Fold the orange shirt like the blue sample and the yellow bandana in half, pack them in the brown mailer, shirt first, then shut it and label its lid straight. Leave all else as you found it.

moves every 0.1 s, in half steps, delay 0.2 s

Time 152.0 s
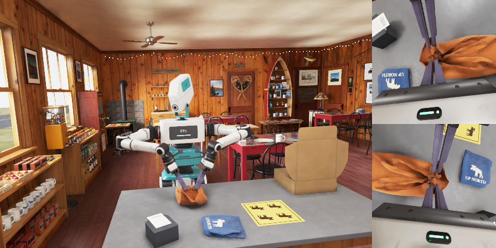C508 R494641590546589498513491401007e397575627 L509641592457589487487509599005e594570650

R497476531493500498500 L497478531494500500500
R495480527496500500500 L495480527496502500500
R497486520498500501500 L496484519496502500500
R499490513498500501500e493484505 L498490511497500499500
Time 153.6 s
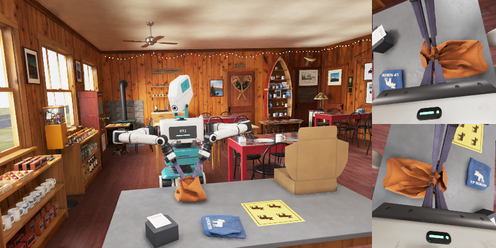C508 R491633613547588492514484402007e389570643 L506633615457588480488516598005e598564668

B456500501
L501502497 B468500501
B483500500
hold
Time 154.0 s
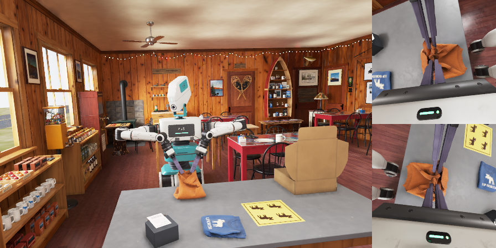C508 R488632636547588491514483402007e386570666 L503632638457588479487517598005e595564691

hold
hold
hold
hold
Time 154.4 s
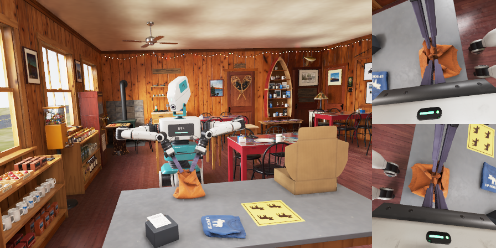C508 R488633640547588491514483402007e385569670 L503633642457588479487517598005e595564696

hold
hold
hold
hold
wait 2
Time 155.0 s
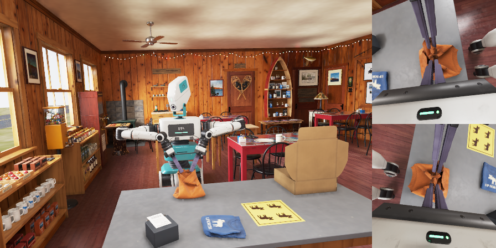C508 R488633640547588491514483402007e385569670 L503633642457588479487517598005e595565695

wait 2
R500504504497500499500e498492501 L500504504498500501500e503492501
R499508509496500500500 L499508509496500500500
R499512515493500498500 L499512515493500498500
R499518520493500498500 L501518519491500499500
R500520522490500497500 L500520523489500500500
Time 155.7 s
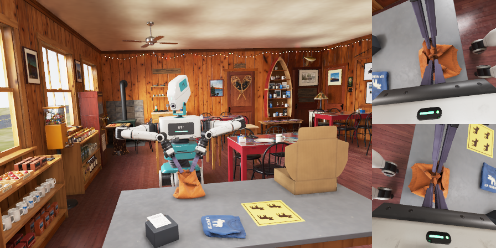C508 R488634641547588489514481403007e385568670 L502634643458588477487519597005e595563696

R498522524489500498500 L499522526489500498500
R499524526489500498500 L499522526489500498500
R499526526489502498500 L497524527489500498500
R499526526489500498500 L497526527489500498500
